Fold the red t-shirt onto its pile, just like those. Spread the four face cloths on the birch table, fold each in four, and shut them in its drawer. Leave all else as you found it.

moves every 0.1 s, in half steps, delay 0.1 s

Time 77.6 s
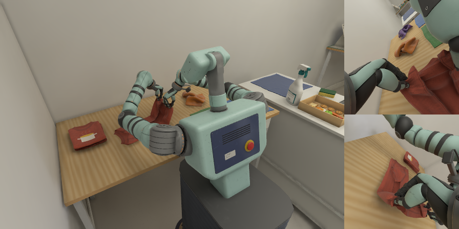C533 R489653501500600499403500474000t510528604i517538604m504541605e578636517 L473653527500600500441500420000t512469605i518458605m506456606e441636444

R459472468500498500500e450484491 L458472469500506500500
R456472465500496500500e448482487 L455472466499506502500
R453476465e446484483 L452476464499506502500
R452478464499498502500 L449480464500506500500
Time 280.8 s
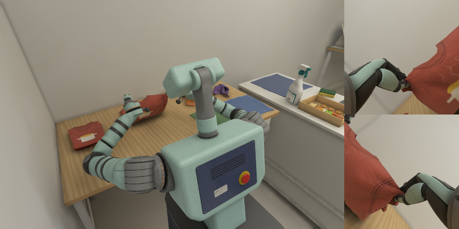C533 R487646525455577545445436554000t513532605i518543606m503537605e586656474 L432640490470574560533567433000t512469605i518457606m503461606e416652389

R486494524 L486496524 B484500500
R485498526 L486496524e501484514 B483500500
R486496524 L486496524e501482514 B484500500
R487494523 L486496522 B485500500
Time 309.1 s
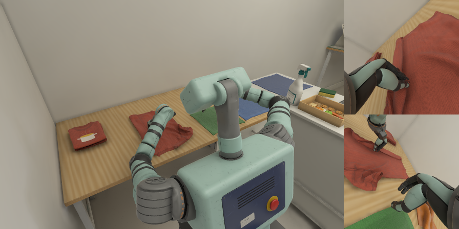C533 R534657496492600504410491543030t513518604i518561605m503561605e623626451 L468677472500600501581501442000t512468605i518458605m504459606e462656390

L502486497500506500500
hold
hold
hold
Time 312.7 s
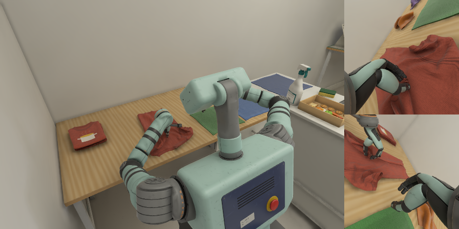C533 R534657496492600504410491543030t513518604i518561605m503561605e623626451 L486679469500600500508500400019t513476604i517446605m503445605e453658384

Lt500502500i500498500m500498500
hold
hold
L501474498500504500500
L502452501500510500500
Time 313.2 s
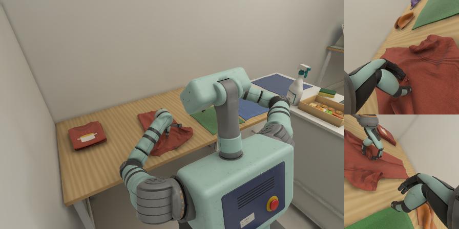C533 R534657496492600504410491543030t513518604i518561605m503561605e623626451 L486679469500600500507500400027t513481604i517441605m503441605e453658384

L503446502500514500500
L509450505500516500500
L516460509500520500500
L523470513501524498500
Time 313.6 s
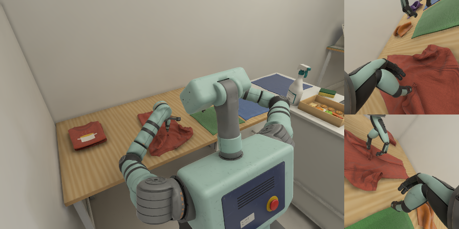C533 R534657496492600504410491543030t513518604i518561605m503561605e623626451 L488668471499600500496500400027t513481604i517441605m503441605e453653387

L531476518501528498500
L540480522500530500500
L546484524500530500500
L548488525500528500500
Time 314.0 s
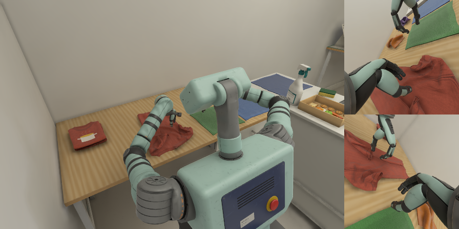C533 R534657496492600504410491543030t513518604i518561605m503561605e623626451 L496664476500600499474499403027t513480604i517441605m503441605e457647392

L545492523501526498500
L538494519501522498500
L523494508502512501500
hold
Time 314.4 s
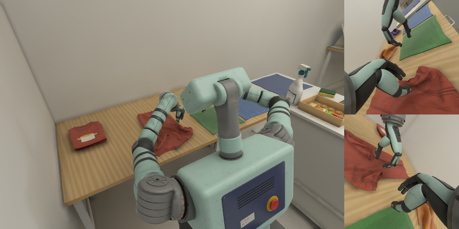C533 R534657496492600504410491543030t513518604i518561605m503561605e623626451 L505663481500600499457499410027t513480604i517441605m503441605e465642397

L499496497
hold
hold
B500499501
B503494507
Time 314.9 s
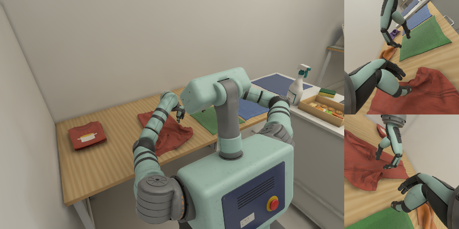C533 R534657496492600504410491543030t513518604i518561605m503561605e623626451 L505663481500600500457500410027t513480604i517441605m503441605e466642397

B509485518
B515474531
B521465543
B526458553
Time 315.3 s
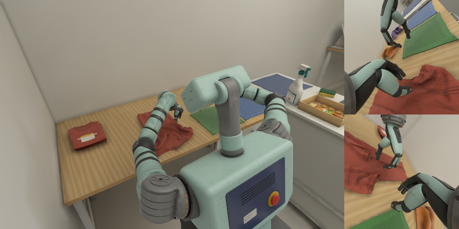C533 R528656500492600504408491538030t513518604i518561605m503561605e620626461 L500663484500600500462500408027t513480604i517441605m503441605e467642399

B530452559
B532449563
B533448565
B533449564
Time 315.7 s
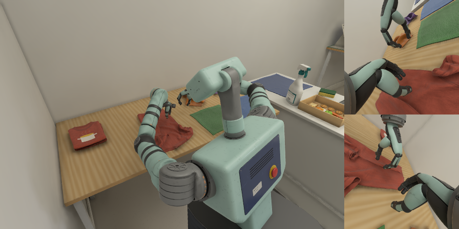C533 R510657516491600502403491521030t513518604i518561605m503561605e606626493 L485663495500600500479500402027t513480604i517441605m503441605e467642404

B531452560
B526457553
B521465544
B516474533
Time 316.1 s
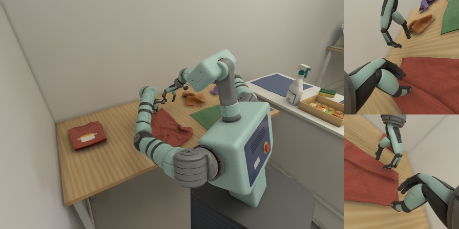C533 R487657529491600500400491503030t513518604i518561605m503561605e586626523 L467664503500600499497499400027t513480604i517441605m503441605e465642410

B510484520
hold
hold
hold
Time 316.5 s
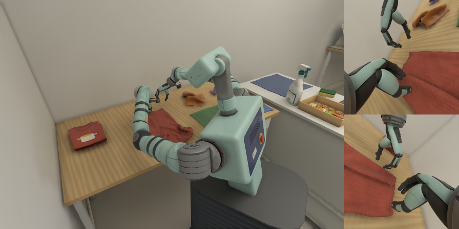C533 R478657531491600499400491496030t513518604i518561605m503561605e578626533 L459663505500600499504499400027t513480604i517441605m503441605e464642411

hold
hold
hold
hold
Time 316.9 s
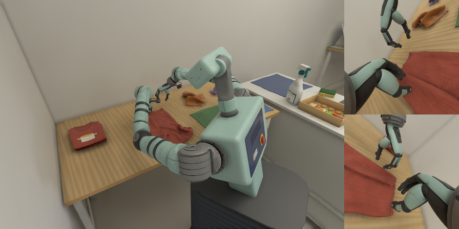C533 R478657531491600500400491496030t513518604i518561605m503561605e578626533 L460663504500600500504500400027t513480604i517441605m503441605e465642412

hold
hold
hold
R490500495500498500500t500499500i500501500m500501500 L505494478500506500500t500503500i500497500m500496500e485502484
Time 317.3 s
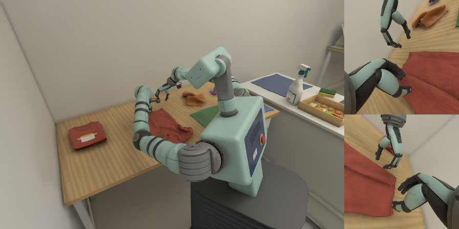C533 R478657531491600500400491496030t513518604i518561605m503561605e578626533 L460663504500600500504500400027t513480604i517441605m503441605e465642412

R476502492501494497500 L510492456500514500500e467506464
R466504488502492496500 L510492441500520500500t500503500m500497500e467514457
R462508486501492497500 L511492436502524499500
R461510487501492497500 L516494433499526498500i500499500
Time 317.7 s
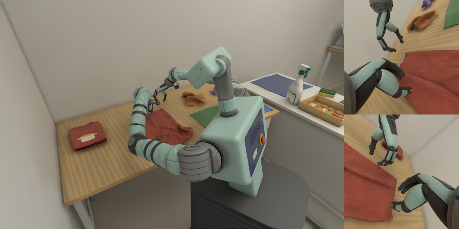C533 R474658530493600500401493492032t513517604i518561605m503562605e572628532 L461662497499600500495500400032t513483604i517438605m503438605e459644405

R459514488502492496500 L519496433499528498500
R457516489502490496500 L521498437499530498500
R457518489501490497500 L521502437500532500500
R462520489501492497500 L520508439500532500500
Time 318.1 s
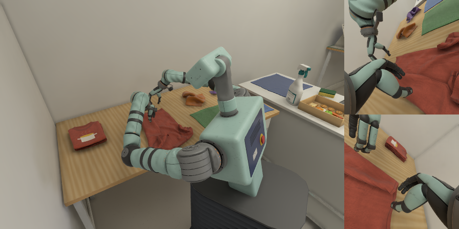C533 R464662528496600499401496485032t512517604i518562605m503562605e561631530 L465662483500600501474500403034t513484604i517437605m503437605e454649395

R463520491502492496500 L521512444499530498500
R466522491502492496500 L521514451499528498500
R471524492502492499500 L518514458497526499500
R477520494502494499500 L518514465497522499500
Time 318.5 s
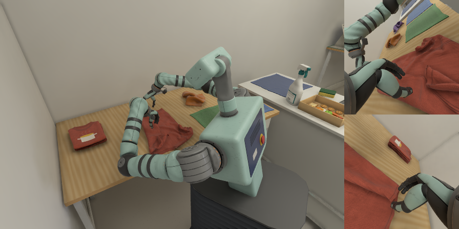C533 R456667526500600499402499479032t512517604i518562605m503562605e551634526 L469665471500600501453501411034t513484604i517437605m503437605e452653386

R481516496502496499500 L514512474500518500500
R491508497 L509506485500512500500
L503500493
hold
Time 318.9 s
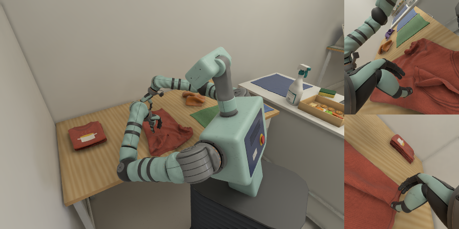C533 R451672526500600500403500475032t512517604i518562605m503562605e546636524 L472668466500600501442500419034t513484604i517437605m503437605e452655383

hold
hold
R501496497
R501498497500498500500 L502496496500502500500
R501502497500494500500 L504498495500508500500
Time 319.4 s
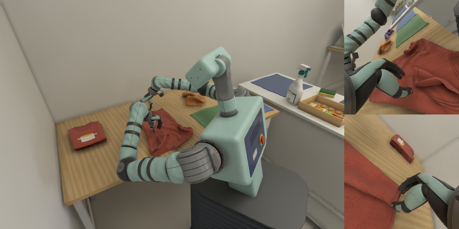C533 R451672526500600500403500475032t512517604i518562605m503562605e546636524 L472668466500600500442500419034t513484604i517437605m503437605e452655383

R502506496500492500500 L506500494500514500500
R501510494500492500500 L507502493499518498500
R501512494500492500500 L507506493500520500500
R502514496500492500500 L507510493500520500500
